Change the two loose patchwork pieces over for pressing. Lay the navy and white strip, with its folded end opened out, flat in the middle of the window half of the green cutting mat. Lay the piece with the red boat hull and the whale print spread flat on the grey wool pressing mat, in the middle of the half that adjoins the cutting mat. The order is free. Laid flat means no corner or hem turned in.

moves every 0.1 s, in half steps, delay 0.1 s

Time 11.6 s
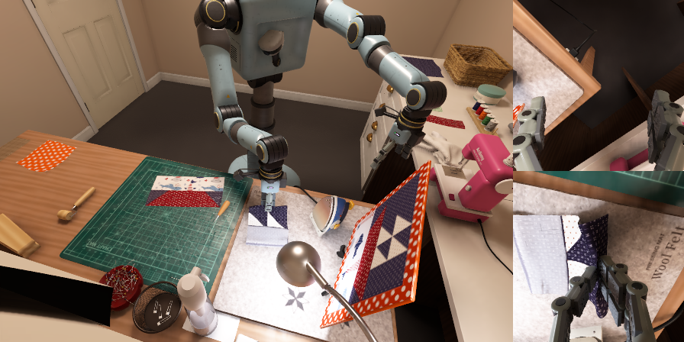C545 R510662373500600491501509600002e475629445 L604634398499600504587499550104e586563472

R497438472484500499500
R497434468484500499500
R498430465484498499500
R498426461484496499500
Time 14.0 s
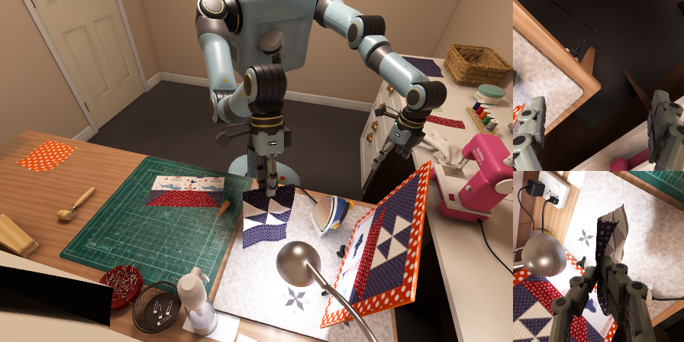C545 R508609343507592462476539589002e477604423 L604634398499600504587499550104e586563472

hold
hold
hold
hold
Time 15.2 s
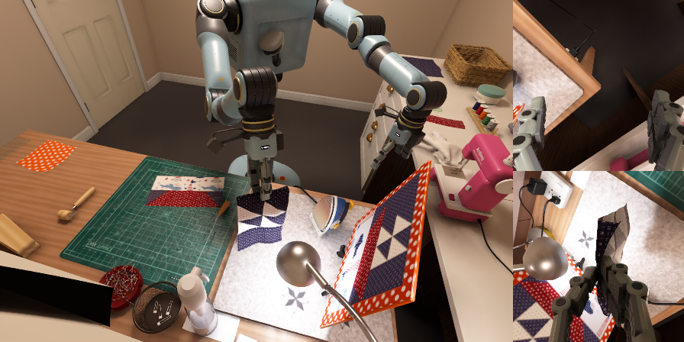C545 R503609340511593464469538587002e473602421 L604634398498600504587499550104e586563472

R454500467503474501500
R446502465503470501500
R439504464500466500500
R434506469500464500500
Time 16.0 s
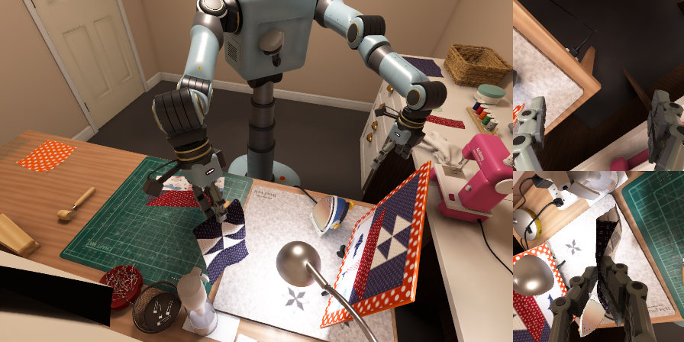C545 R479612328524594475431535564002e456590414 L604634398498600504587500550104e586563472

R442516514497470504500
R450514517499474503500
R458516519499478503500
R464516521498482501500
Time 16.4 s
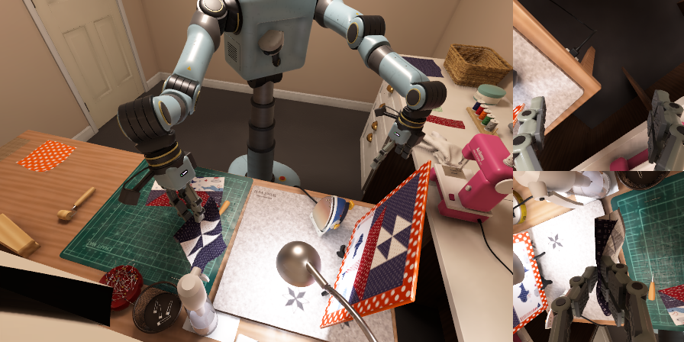C545 R467616330528594479418534546002e446591416 L604634398498600504587499550104e586563472

R468518521501486502500
R469518518501490502500
R470520516504496503500
R472522515504498503500
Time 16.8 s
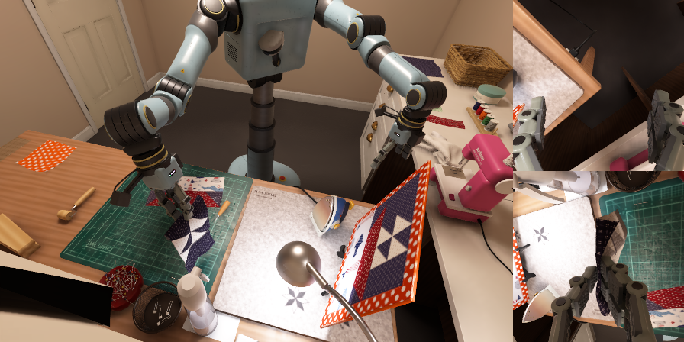C545 R459620334528594482414533538002e438593419 L604634398498600504587499550104e586563472

R468526517505498504500
R463532519505500504500
R459536521507500505500
R455538521507500505500
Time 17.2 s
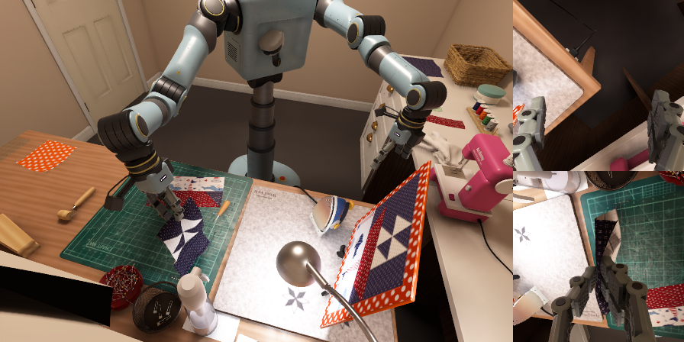C545 R452627338525596486413529539002e433596421 L604634398498600504587499550104e586563472

R451542523505500506500
R448544525504500507500
R448544525505500509500
R448546525505500509500
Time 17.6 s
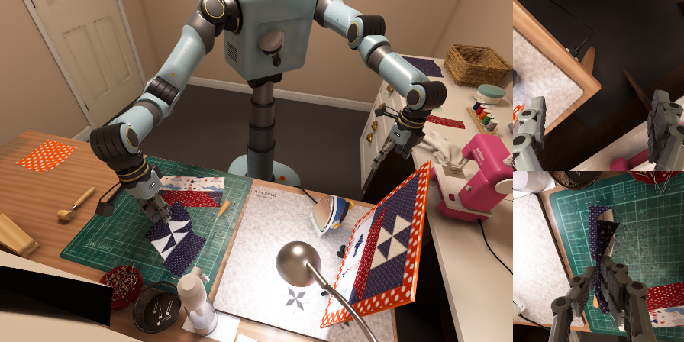C545 R441636343521597490411523540002e427598425 L604634398498600504587499550104e586563472

R448550527505500509500
R447550528506500511500
R447550528506500511500
R446550526506500511500
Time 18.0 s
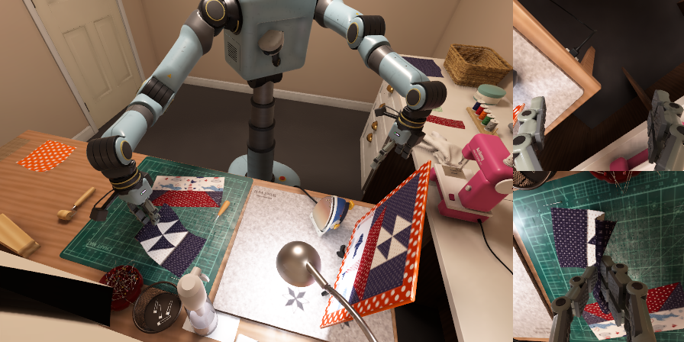C545 R429648348514599494410515540002e420600430 L604634398498600504587499550104e586563472

R446550526505500509500
R446548526505500509500
R450544526505500509500
R456540523505500509500
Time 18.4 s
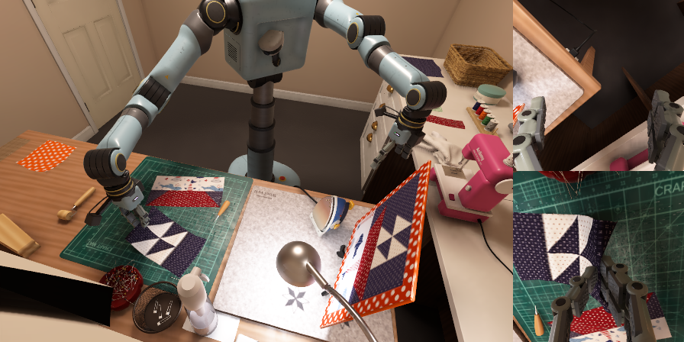C545 R418659353507600497409508541002e416602434 L604634398498600504587499550104e586563472

R463536519502500508500
R468530517501500506500
R473522514503500505500
R480516510
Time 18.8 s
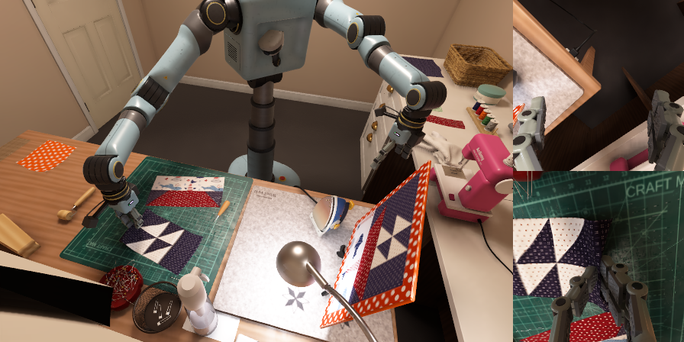C545 R409666357502600499409502541002e414603437 L604634398499600504587499550104e586563472

R489510506501500502500
R493508504501500502500
R501512502
R510518497
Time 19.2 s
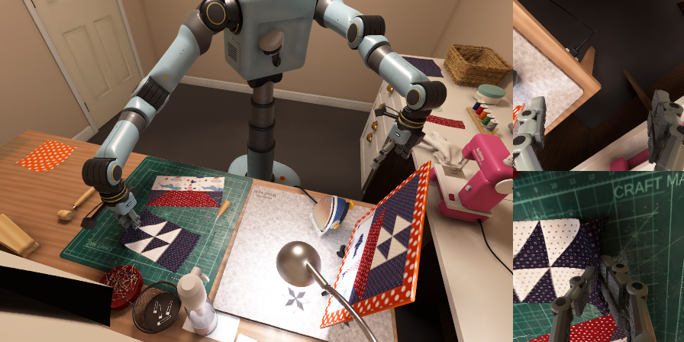C545 R407669358500600500409500541002e414604437 L604634398499600504587499550104e586563472

R514520493
R514518493
R512516496
R506512499
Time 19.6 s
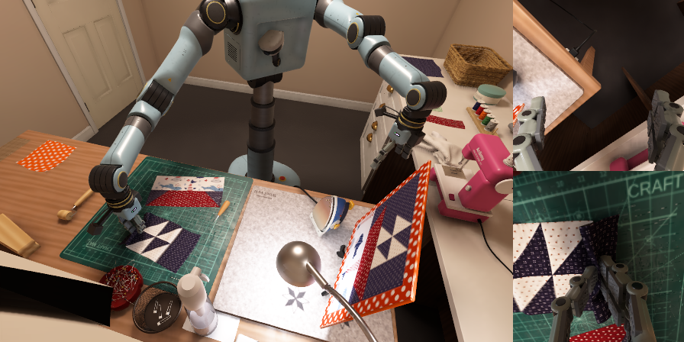C545 R410673357500600501409500541002e418605435 L604634398499600504587499550104e586563472

R504508500
R503508501
hold
hold
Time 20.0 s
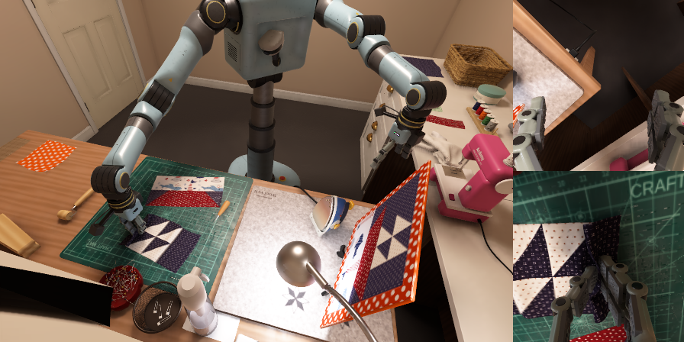C545 R410674357500600500409500541002e419606435 L604634398499600504587499550104e586563472

R499508503
R494506505500500500533
R488506506
R484506508
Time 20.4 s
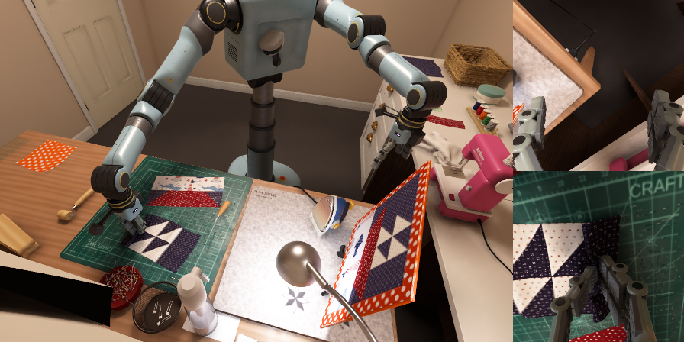C545 R409674357500600500409500541007e418606435 L605634398498600504587500550104e586563472

R487508509
R488508508501500497500
R488506508496500488500
R487502509492500480500
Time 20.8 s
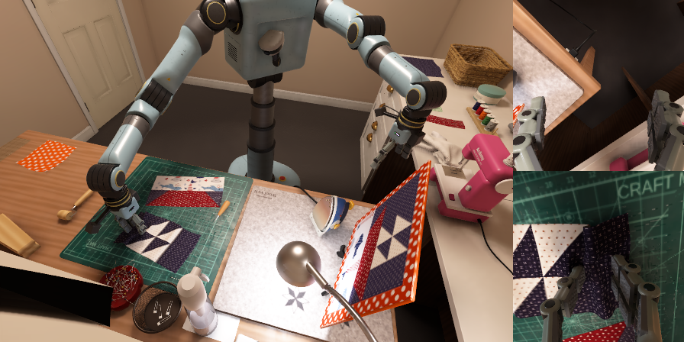C545 R407674358502600499409502541034e416605436 L604634398498600504587500550104e586563472

R482500509490500476500 L498498501
R479500511489500479500
R477500512493502486500
R477500512496502493500
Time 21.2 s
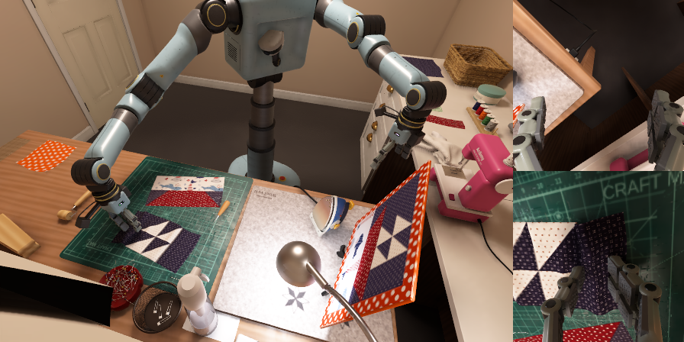C545 R403673360516598492410518540033e408602441 L604634398498600504587500550104e586563472

R482500509
R486498507
R490488507
R496478505
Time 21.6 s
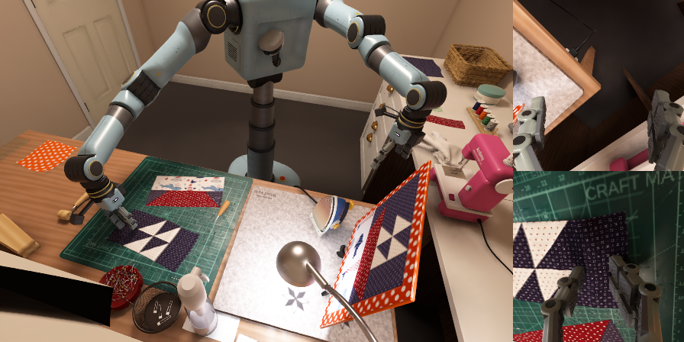C545 R400673361518598491411520540034e405601442 L604634398498600504587499550104e586563472

R498482501
R500492500
R500498500 L500500500
hold
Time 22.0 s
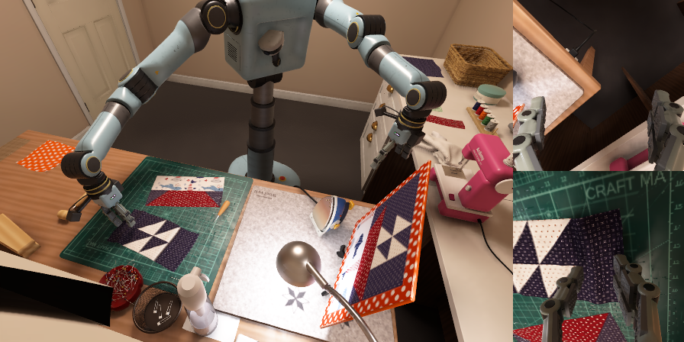C545 R399670362518598491411520540036e403599443 L604634398499600504587499550104e586562472

hold
hold
hold
R500494500 L500494500
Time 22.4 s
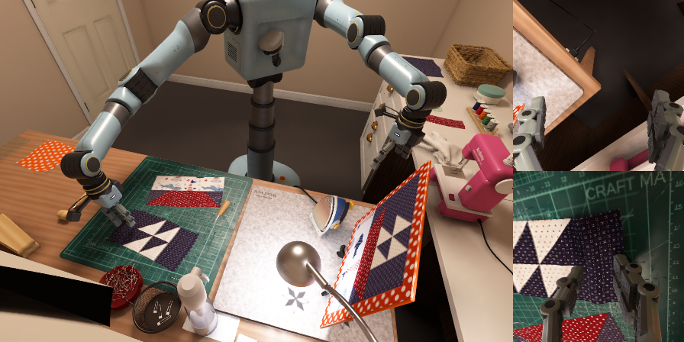C545 R399670362518598491411520540036e403599443 L604634398499600504587499550104e586563472

R500480500e502484499 L500480500e499492503
R501464502e502466499 L501462502e497492504
R499450503e502456499 L500450504e497482506
R499450503e500454500 L498450505e498468505
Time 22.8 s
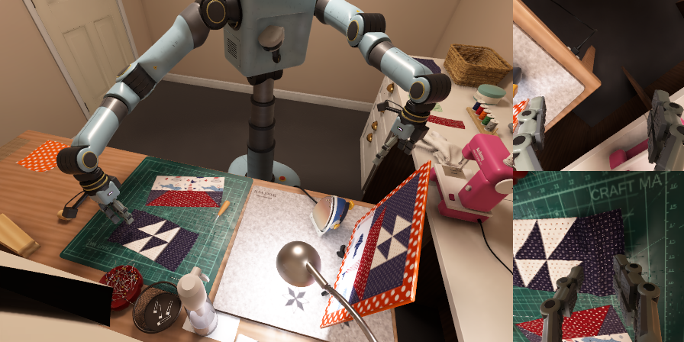C545 R399664361518598491411520540036e403595443 L604628398499600504587499550104e586561472

R501454502e500458500 L499450503e497456504
R501464502e504464498 L501456502497500499500e499460503
R501478502e509474495 L501472502e499474503
Re504490495
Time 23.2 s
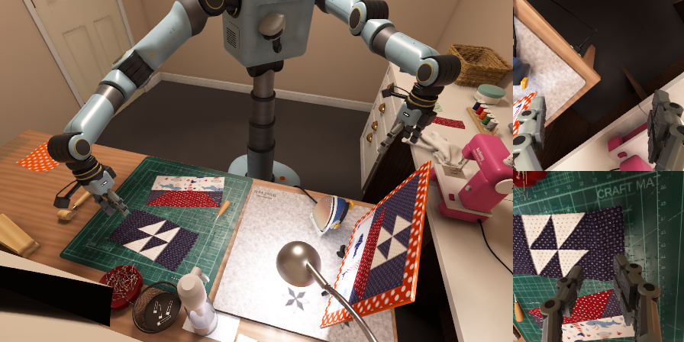C545 R399655362519598491411520540036e403586444 L604618398499600503587500550104e585553473

L500502500500500500500e500502500
L500498500
hold
hold
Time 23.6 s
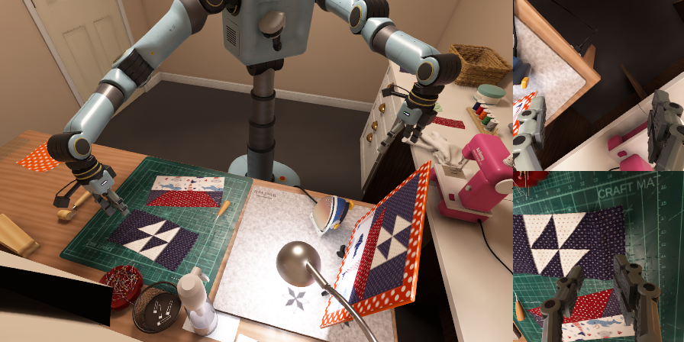C545 R399655362518598491411520540036e404585443 L604618398499600503587500550104e585552473

R502500508501496502500
R506502520503492505500
R512502537506486512500 Le499506498
R519504551508480516500
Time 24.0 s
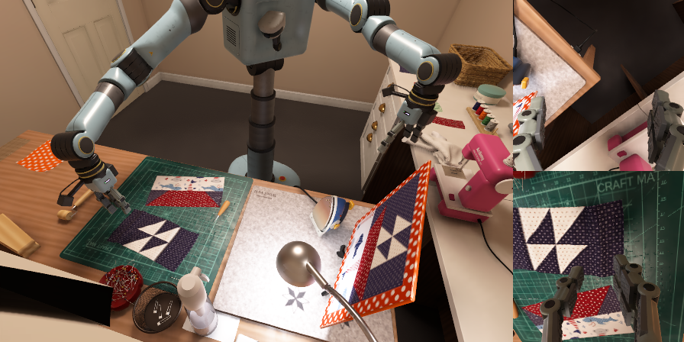C545 R400655364515599494409517537036e402584445 L604618398499600503587500550104e585551473

R524506560509476518500
R525506566512476519500
R526506568514474518500
R525506566514474518500
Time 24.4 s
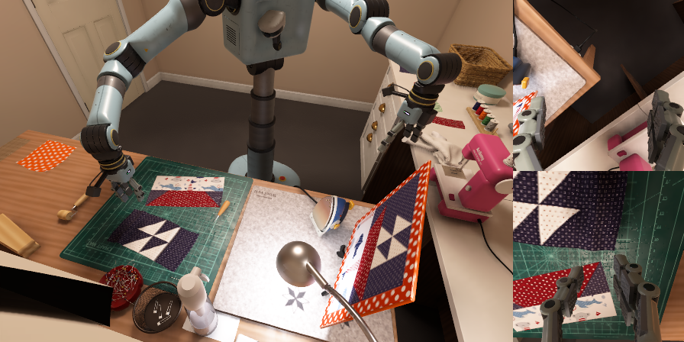C545 R406657380500600504402499518036e394581454 L604618398499600503587500550104e585552473

R523506562515476515500
R522506556514478513500
R517504541512484510500
R509502527508490507500
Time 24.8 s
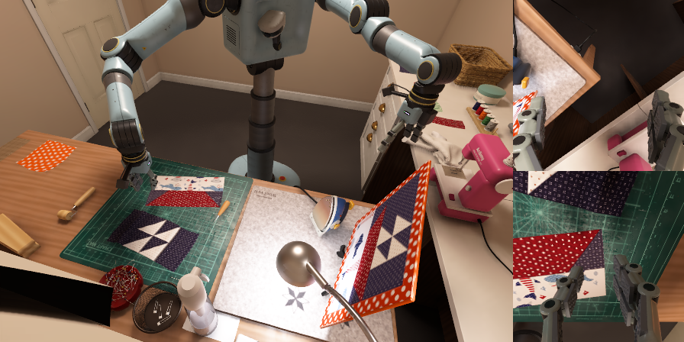C545 R410658391488599511401488503036e392580456 L604618398499600503587500550104e585552473

R504500512
R502498504
hold
hold
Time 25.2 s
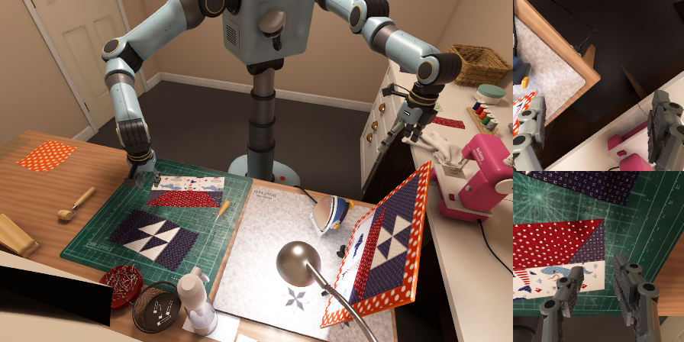C545 R411659393486598513401486499036e392581457 L604618398499600503587500550104e585552473

R505512509497500495500
R509528518493500490500
R512542528486500487500
R517552532482500482500
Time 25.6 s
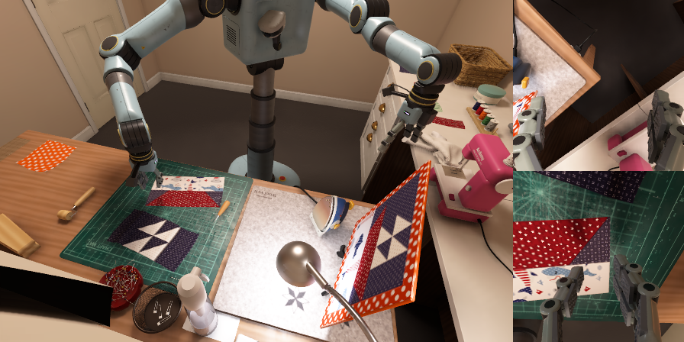C545 R412663395491599509400491500036e390579459 L604618398499600503587500550104e585552473

R516550526485500485500
R510540515493500490500
R504528507497500495500
R499518503 Le502510499
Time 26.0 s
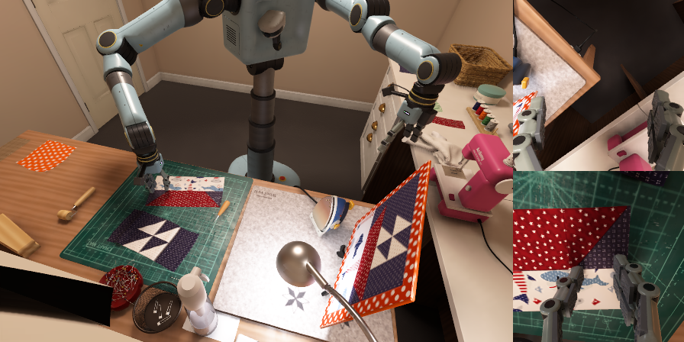C545 R415673400500600501400500500036e387577463 L604618398499600503587500550104e585551473

R500508500
hold
R498508501
hold
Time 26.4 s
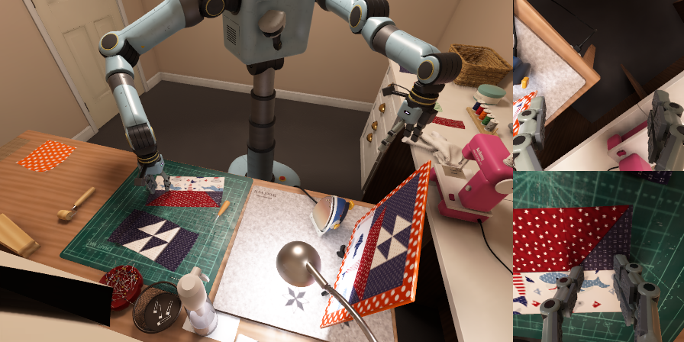C545 R415674400500600500400500500036e387579464 L604618398499600503587500550104e585552473

hold
R498506501
R498504501500500500490
R500504500500500500490
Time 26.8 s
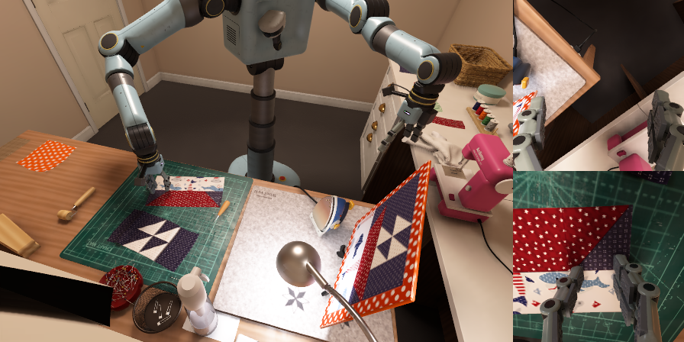C545 R415674400500600500400500500036e387579464 L604618398499600503587500550104e585552473

R500504500500500500490
R498504501500500500490
R499504503500500500490
R499504503502500499490 Le502508499
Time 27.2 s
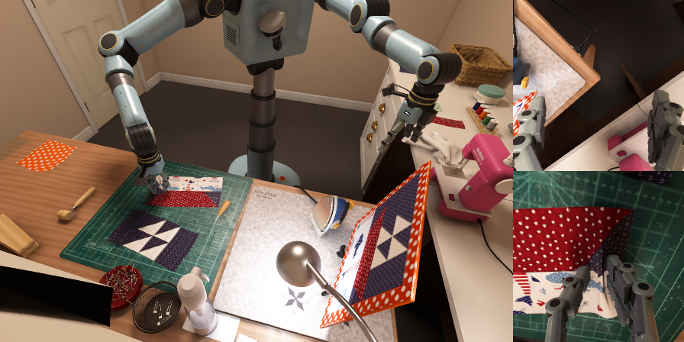C545 R415674400500600500400500500018e387579464 L604618398499600503587500550104e585551473

R498504501502500499492
R498502501500500500494
hold
R501502502
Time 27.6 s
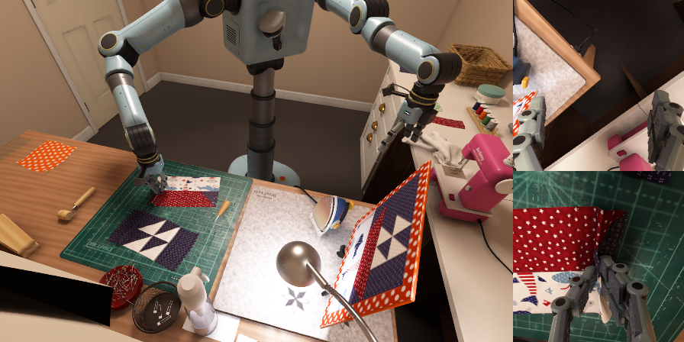C545 R415674400500600500400500500003e387579464 L604618398499600503587500550104e585552473

hold
hold
hold
hold
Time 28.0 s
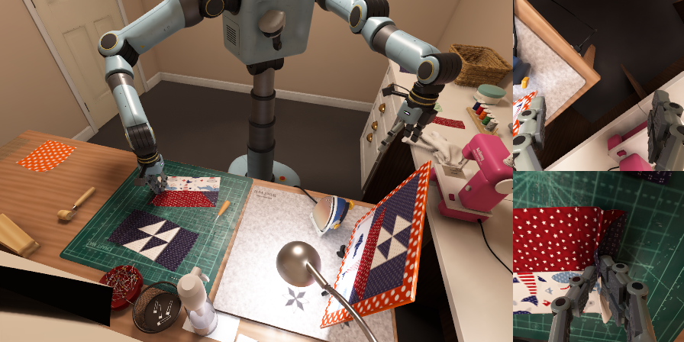C545 R415674400500600500400500500003e387579464 L604618398499600503587500550104e585552473

hold
hold
hold
hold
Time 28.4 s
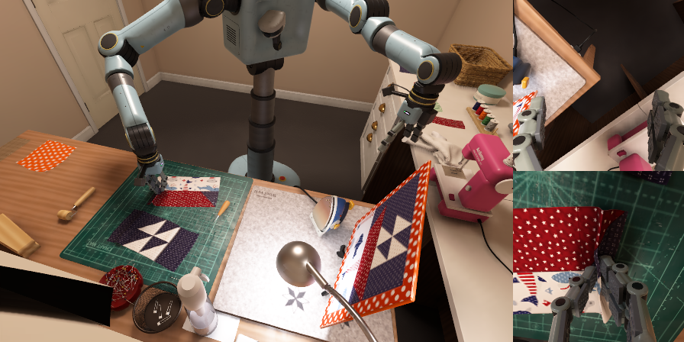C545 R415674400500600500400500500003e387579464 L604618398499600503587500550104e585552473

hold
hold
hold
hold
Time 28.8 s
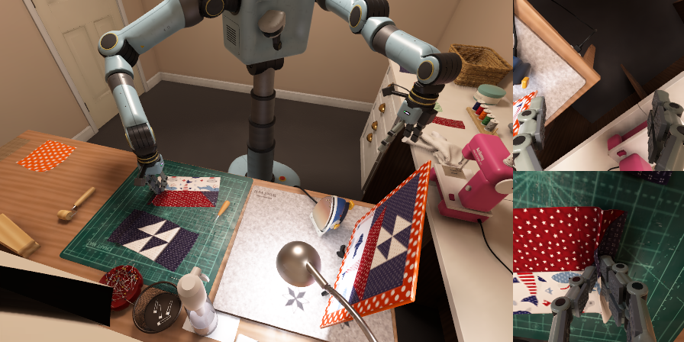C545 R415674400500600500400500500003e387579464 L604618398499600503587500550104e585552473

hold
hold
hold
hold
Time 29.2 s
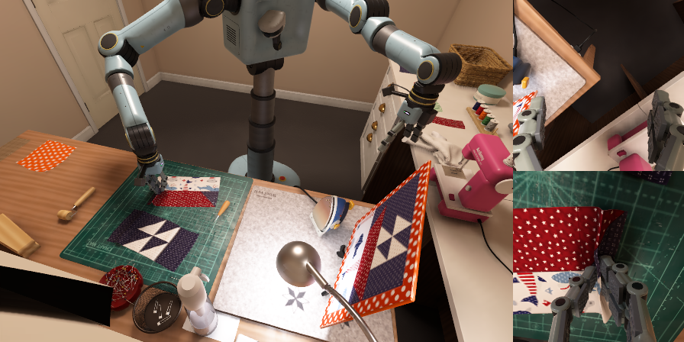C545 R415674400500600500400500500003e387579464 L604618398499600503587500550104e585552473

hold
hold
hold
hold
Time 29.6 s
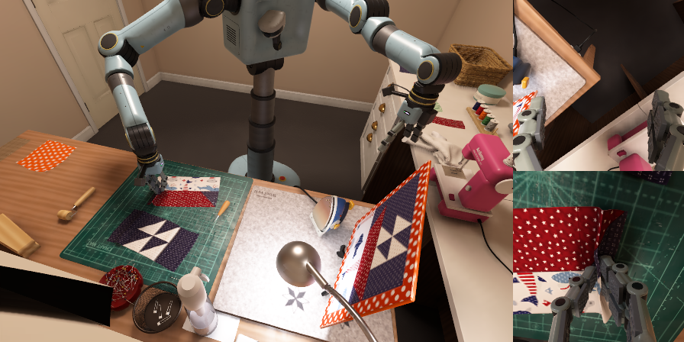C545 R415674400500600500400500500003e387579464 L604618398499600503587500550104e585552473

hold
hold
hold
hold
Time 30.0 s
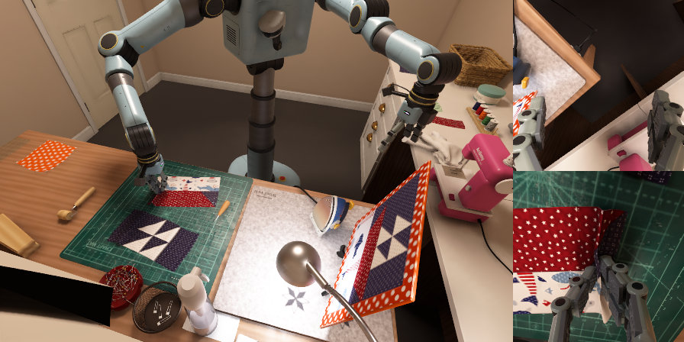C545 R415674400500600500400500500003e387579464 L604618398499600503587500550104e585552473

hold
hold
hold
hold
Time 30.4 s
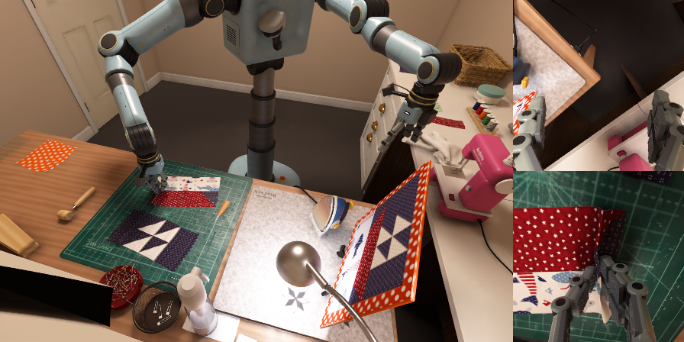C545 R415674400500600500400500500003e387579464 L604618398499600503587500550104e585552473

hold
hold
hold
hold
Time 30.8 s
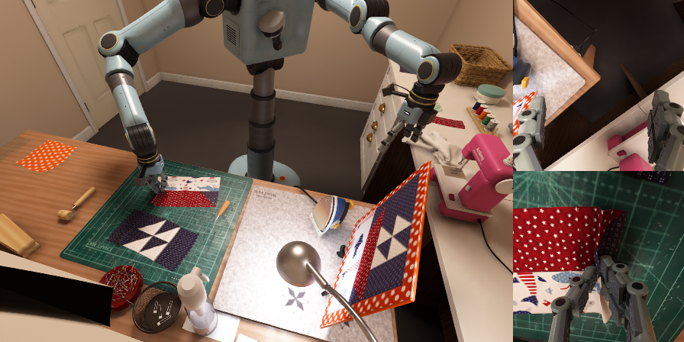C545 R415674400500600500400500500003e387579464 L604618398499600503587500550104e585552473

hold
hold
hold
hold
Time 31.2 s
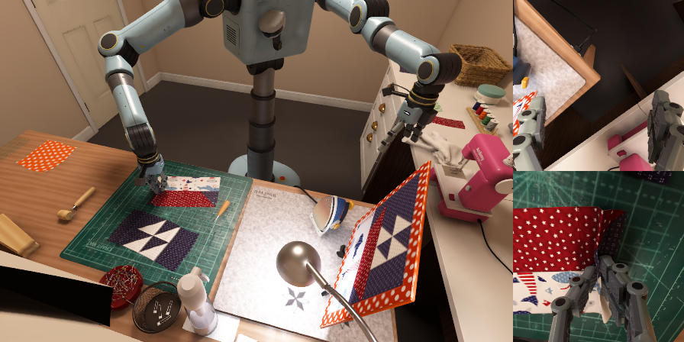C545 R415674400500600500400500500003e387579464 L604618398499600503587500550104e585552473

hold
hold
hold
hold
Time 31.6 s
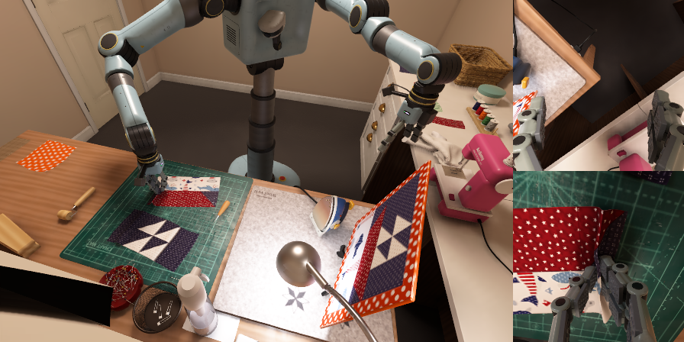C545 R415674400500600500400500500003e387579464 L604618398499600503587500550104e585552473

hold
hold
R501496502
R503490501502500499500
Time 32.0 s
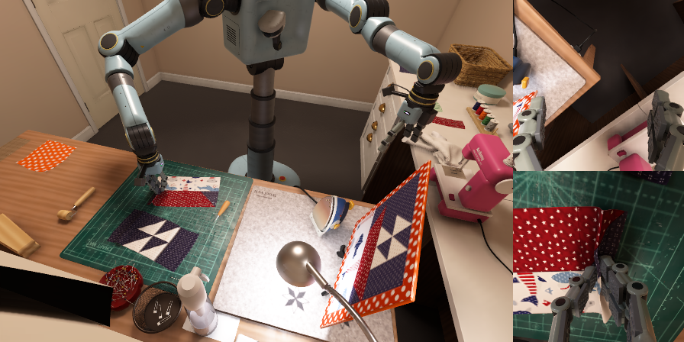C545 R415674400500600500400500500003e387579464 L604618398499600503587500550104e585552473

R506482499504500500500
R511474499507500501500
R516466501507500501500
R522460500507500501500
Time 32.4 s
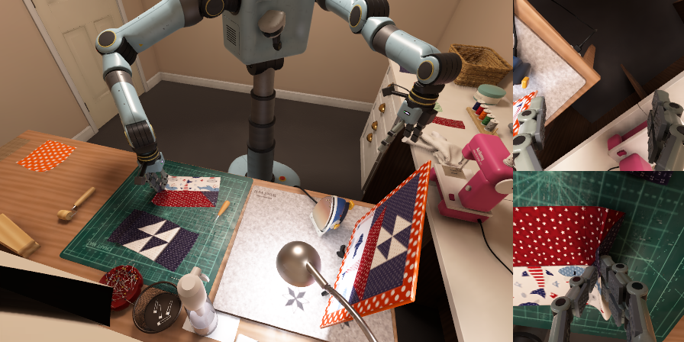C545 R417669400500600504400500500003e387576462 L604618398499600503587500550104e585552473

R529454499510500502500
R536450500510500502500
R540446499507500501500
R545444499506500499500
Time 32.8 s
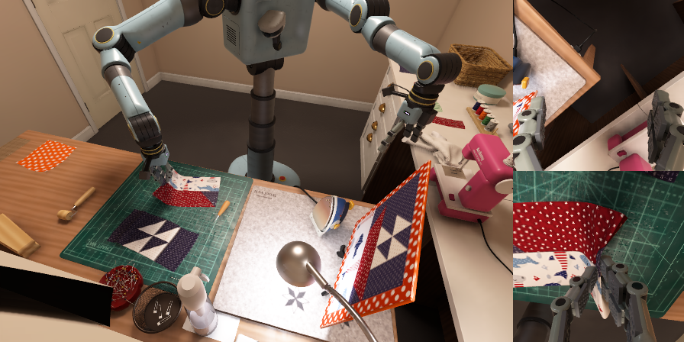C545 R424659400499599510400499500003e387574459 L604618398499600503587500550104e585551473

R550444501 Le502510499
R556442500
R560440498500500496500
R564440498498500492500
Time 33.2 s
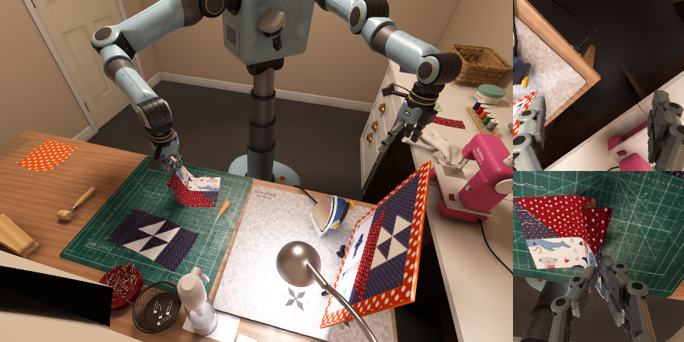C545 R435646400499599512400499500003e389572456 L604618398499600503587500550104e585552473

R568440501495502491500
R568438501494502489500
R565438500494500488500
R563440499494500488500
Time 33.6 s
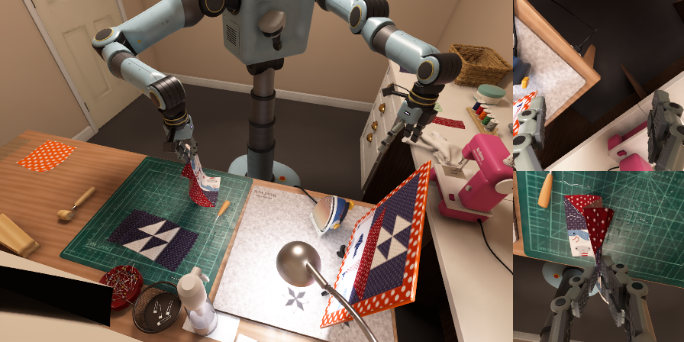C545 R449633400506599509400506501003e390573453 L604618398499600503587500550104e585552473

R556440500494500488500
R547440500494500489500
R534444500496500493500
R525448501499500494500
